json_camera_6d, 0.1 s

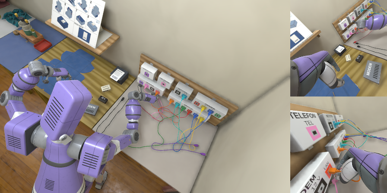R 81 -12 1365, 36 -24 90, 83 52 -20, 5, tips 14 33 124, 16 61 125, 7 44 69, -10 41 63. L -537 -101 1145, -9 50 86, -77 51 -38, 15, tips 15 -25 124, 15 -68 125, 6 -43 75, -10 -40 67. Base. Camera 1251, 10 -50 -86
{"right": {"position": [0.081, -0.012, 1.365], "rotation": [0.417, -0.824, -0.384, 0.833, 0.516, -0.201], "gripper": 0.005, "thumb": [0.014, 0.033, 0.124], "index": [0.016, 0.061, 0.125], "middle": [0.007, 0.044, 0.069], "ring": [-0.010, 0.041, 0.063]}, "left": {"position": [-0.537, -0.101, 1.145], "rotation": [0.632, 0.697, -0.338, -0.769, 0.511, -0.384], "gripper": 0.015, "thumb": [0.015, -0.025, 0.124], "index": [0.015, -0.068, 0.125], "middle": [0.006, -0.043, 0.075], "ring": [-0.010, -0.040, 0.067]}, "base": [0.000, 0.000, 0.000]}

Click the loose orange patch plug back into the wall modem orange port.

{"right": {"position": [0.081, -0.012, 1.366], "rotation": [0.417, -0.824, -0.384, 0.834, 0.515, -0.199], "gripper": 0.018, "thumb": [0.015, 0.024, 0.124], "index": [0.015, 0.070, 0.125], "middle": [0.007, 0.043, 0.073], "ring": [-0.010, 0.040, 0.066]}, "left": {"position": [-0.537, -0.101, 1.145], "rotation": [0.632, 0.697, -0.338, -0.769, 0.511, -0.384], "gripper": 0.016, "thumb": [0.015, -0.025, 0.125], "index": [0.016, -0.068, 0.126], "middle": [0.006, -0.043, 0.074], "ring": [-0.010, -0.040, 0.067]}, "base": [0.000, 0.000, 0.000]}
